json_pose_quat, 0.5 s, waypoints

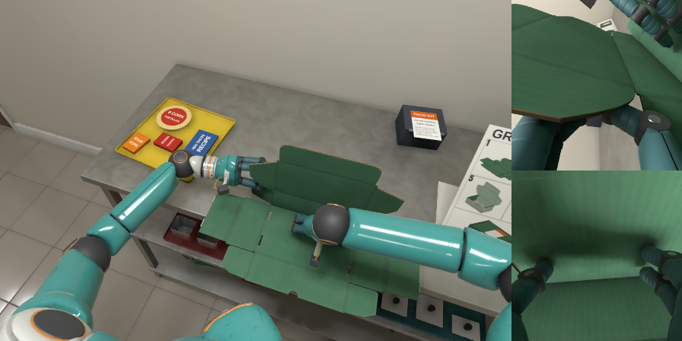R 471 -37 882, 41 6 -91, -4 100 5, 89, tips 0 -54 146, 12 53 147, -12 53 147. L 531 104 971, 21 -98 -4, -15 1 -99, 0, tips 0 0 141, 12 1 144, -12 2 143. Base. Camera 45 -21 1633, 58 21 -79, 34 -94 0
{"right": {"position": [0.471, -0.037, 0.882], "rotation": [0.212, -0.016, 0.977, 0.027], "gripper": 0.089, "thumb": [0.000, -0.054, 0.146], "index": [0.012, 0.053, 0.147], "middle": [-0.012, 0.053, 0.147]}, "left": {"position": [0.531, 0.104, 0.971], "rotation": [0.022, -0.128, 0.711, -0.691], "gripper": 0.000, "thumb": [0.000, 0.000, 0.141], "index": [0.012, 0.001, 0.144], "middle": [-0.012, 0.002, 0.143]}, "base": [0.000, 0.000, 0.000]}

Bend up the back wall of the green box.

{"right": {"position": [0.471, -0.037, 0.871], "rotation": [0.209, -0.015, 0.978, 0.019], "gripper": 0.092, "thumb": [0.000, -0.053, 0.146], "index": [0.012, 0.059, 0.147]}, "left": {"position": [0.590, 0.147, 0.949], "rotation": [-0.110, -0.380, 0.606, -0.690], "thumb": [0.000, -0.020, 0.127], "index": [0.012, 0.019, 0.133], "middle": [-0.012, 0.019, 0.132]}}
